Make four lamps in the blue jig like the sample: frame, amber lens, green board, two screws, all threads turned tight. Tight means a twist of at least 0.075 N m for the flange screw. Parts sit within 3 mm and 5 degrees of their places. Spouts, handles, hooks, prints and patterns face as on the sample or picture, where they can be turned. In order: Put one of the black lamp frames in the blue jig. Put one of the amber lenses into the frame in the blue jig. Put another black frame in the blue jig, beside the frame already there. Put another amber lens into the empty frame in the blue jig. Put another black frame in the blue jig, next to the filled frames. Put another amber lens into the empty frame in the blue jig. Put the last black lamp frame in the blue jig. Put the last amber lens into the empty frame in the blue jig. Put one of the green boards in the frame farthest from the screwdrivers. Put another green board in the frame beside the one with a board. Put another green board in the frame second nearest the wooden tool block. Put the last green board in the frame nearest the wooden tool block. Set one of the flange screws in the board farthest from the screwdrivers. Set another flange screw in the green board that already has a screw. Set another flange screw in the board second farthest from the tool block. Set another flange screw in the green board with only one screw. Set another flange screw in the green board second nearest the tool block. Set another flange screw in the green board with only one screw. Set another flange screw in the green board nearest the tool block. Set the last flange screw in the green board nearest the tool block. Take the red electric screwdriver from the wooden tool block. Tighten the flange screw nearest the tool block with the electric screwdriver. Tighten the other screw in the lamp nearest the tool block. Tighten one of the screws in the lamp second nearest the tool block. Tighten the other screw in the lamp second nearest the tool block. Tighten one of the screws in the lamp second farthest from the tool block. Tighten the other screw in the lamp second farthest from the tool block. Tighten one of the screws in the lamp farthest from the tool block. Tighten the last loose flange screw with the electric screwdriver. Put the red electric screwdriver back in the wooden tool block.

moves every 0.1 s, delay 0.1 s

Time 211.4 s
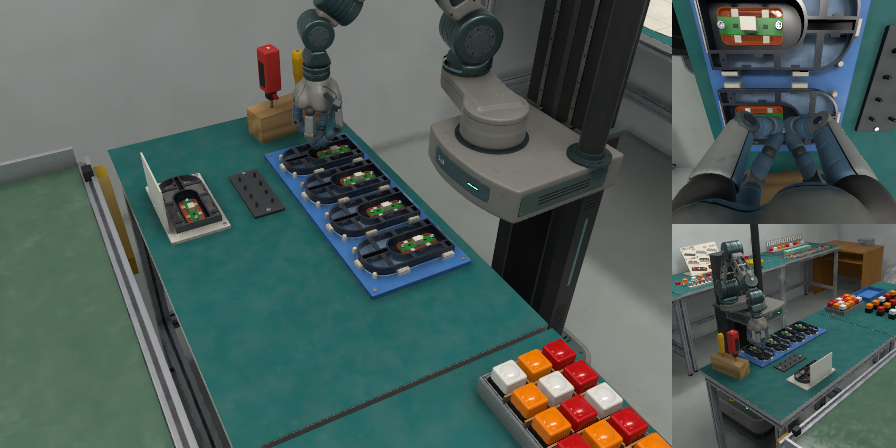C538 R493701584500600500406500533007t500487657i513500657m500513657r487500657e545587594

hold
hold
hold
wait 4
R500502501
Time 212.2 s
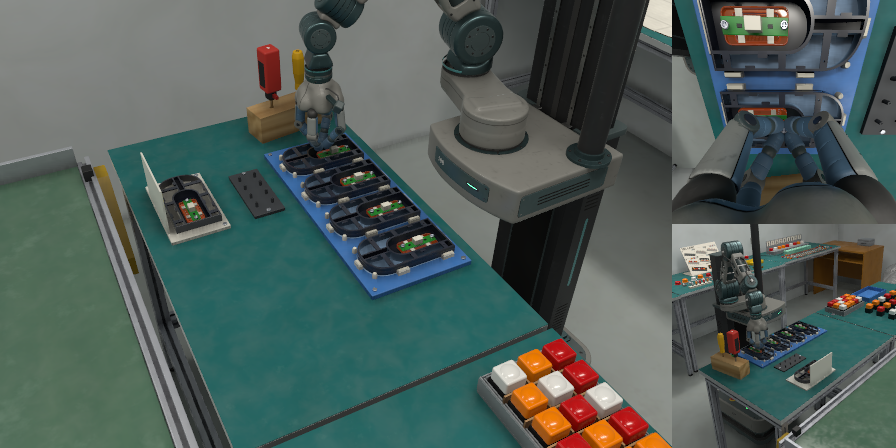C538 R494703584500600500406500533007t500487657i513500657m500513657r487500657e545587594

R500505501501501500500
R500509501
R500511500
R500509500
